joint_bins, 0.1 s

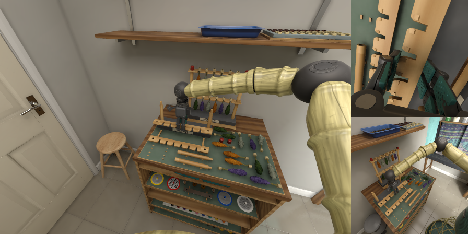R joints 111 11 62 88 113 70 -19, 761 117 109, -1 -1 -100, 100 -6 -1, 43. Torso joints 644. Camera 135 19 646, 78 17 -60, 21 -98 0

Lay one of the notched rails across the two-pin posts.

130 128 131 123 131 133 124 69 128
